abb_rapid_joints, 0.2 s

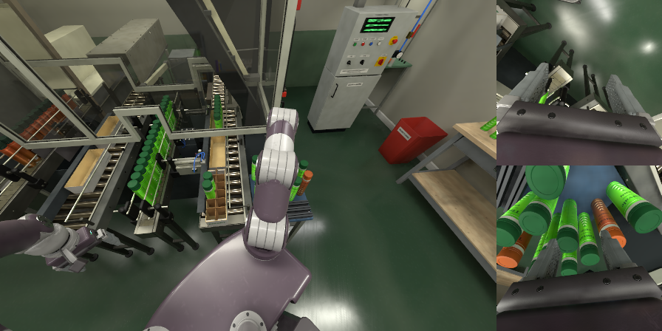R joints 56 44 29 76 -9 20 27, 318 -596 285, 5 -18 -98, 97 26 1, 66. L joints 4 16 17 110 0 37 -4, 411 212 442, 0 0 -100, 0 100 0, 94. Torso joints 975. Base. Head -45 52. Camera -5 -55 1039, 44 -43 -79, -71 -71 0
T_ROB_R: MoveAbsJ [56.3,44.0,28.9,76.4,-8.8,20.5,26.7], vmax, fine, tool0;
T_ROB_R: g_MoveTo 66.2;
T_ROB_L: MoveAbsJ [4.2,16.1,17.1,109.7,0.1,37.2,-4.3], vmax, fine, tool0;
T_ROB_L: g_MoveTo 94.0;
Set_torso [975.4];
Set_base [0.0,0.0,0.0];
Set_head [-45.0,52.0];

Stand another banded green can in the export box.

T_ROB_R: MoveAbsJ [59.8,48.4,26.9,71.6,-9.1,21.7,24.2], vmax, fine, tool0;
T_ROB_L: MoveAbsJ [4.2,16.2,17.1,109.6,0.1,37.2,-4.3], vmax, fine, tool0;
Set_base [0.1,0.0,0.0];
